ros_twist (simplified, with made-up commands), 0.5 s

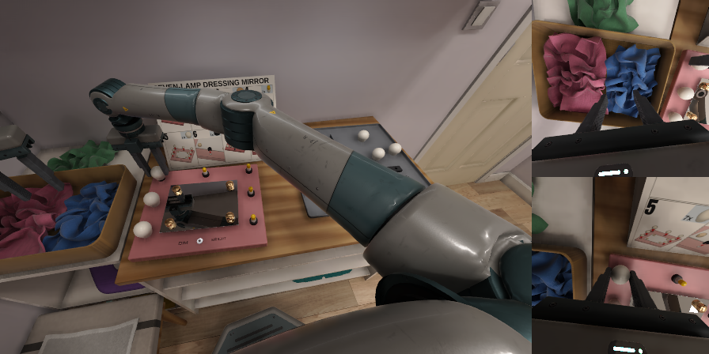R 681 169 67, 0 0 -100, -20 -98 0, 43. L 611 413 155, 0 0 -100, 12 -99 0, 60. Base. Head -19 49. Camera 130 -22 572, 62 -21 -76, -33 -95 0

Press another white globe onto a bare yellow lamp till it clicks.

right_twist: {linear: {x: 0.000, y: 0.001, z: -0.022}, angular: {x: 0.00, y: 0.00, z: 0.00}}
right_gripper: {position: 0.033}
left_twist: {linear: {x: 0.000, y: 0.000, z: 0.000}, angular: {x: 0.00, y: 0.00, z: 0.00}}
left_gripper: {position: 0.060}
cmd_vel: {linear: {x: 0.000, y: 0.000}, angular: {z: 0.000}}
head: {pan: 0.00, tilt: 0.00}
